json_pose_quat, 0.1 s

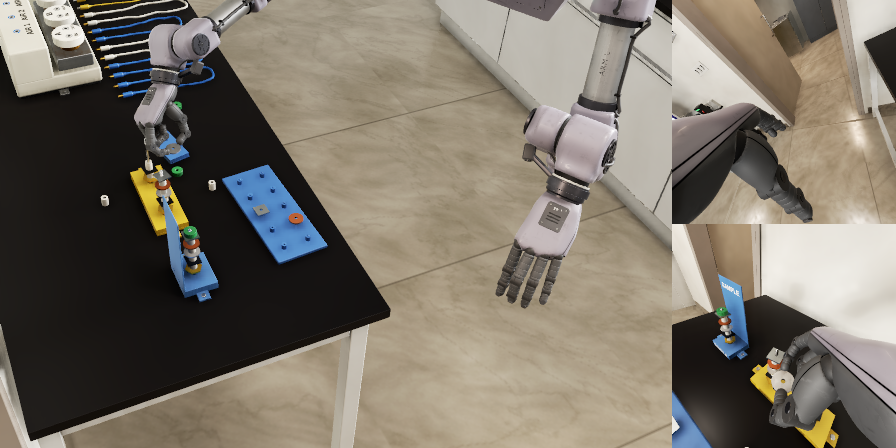R 451 -484 142, 1 44 -90, 98 -16 -6, 14, tips 16 25 108, 23 65 110, 5 43 68, -12 41 60, -27 38 54. L 494 296 315, 0 0 -100, -100 0 0, 96, tips 15 12 123, 26 -105 124, 5 -106 125, -16 -106 122, -40 -102 103. Base. Camera 1436 496 1285, -62 -36 -70, -55 83 5
{"right": {"position": [0.451, -0.484, 0.142], "rotation": [0.167, -0.748, -0.624, -0.149], "gripper": 0.014, "thumb": [0.016, 0.025, 0.108], "index": [0.023, 0.065, 0.110], "middle": [0.005, 0.043, 0.068], "ring": [-0.012, 0.041, 0.060], "little": [-0.027, 0.038, 0.054]}, "left": {"position": [0.494, 0.296, 0.315], "rotation": [0.000, 0.707, -0.707, 0.000], "gripper": 0.096, "thumb": [0.015, 0.012, 0.123], "index": [0.026, -0.105, 0.124], "middle": [0.005, -0.106, 0.125], "ring": [-0.016, -0.106, 0.122], "little": [-0.040, -0.102, 0.103]}, "base": [0.000, 0.000, 0.000]}

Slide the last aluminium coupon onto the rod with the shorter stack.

{"right": {"position": [0.453, -0.533, 0.150], "rotation": [0.166, -0.750, -0.623, -0.148], "gripper": 0.011, "thumb": [0.016, 0.027, 0.108], "index": [0.023, 0.062, 0.109], "middle": [0.005, 0.043, 0.069], "ring": [-0.011, 0.041, 0.060], "little": [-0.027, 0.039, 0.054]}, "left": {"position": [0.494, 0.296, 0.316]}}
